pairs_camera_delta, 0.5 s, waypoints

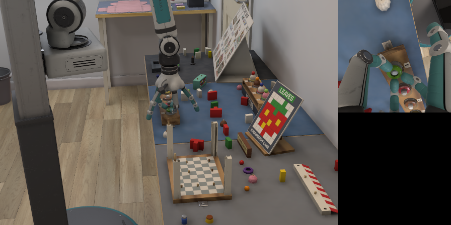R 5 -9 1710, 2 91 42, -34 -39 86, 26, tips 0 -21 132, 93 -31 143, 12 17 132, -13 17 132, -93 -30 143. Base. Camera 756, -3 -91 -42

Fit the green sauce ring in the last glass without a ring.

position x=+0 y=-1 z=-1 grip=+9 thumb thumb_x=+0 thumb_y=-6 thumb_z=+0 index index_x=+10 index_y=-3 index_z=-6 middle middle_x=+4 middle_y=+5 middle_z=+0 ring ring_x=-4 ring_y=+5 ring_z=+0 little little_x=-11 little_y=-4 little_z=-7 | base forward=+0 left=+0 turn_left=+0.0
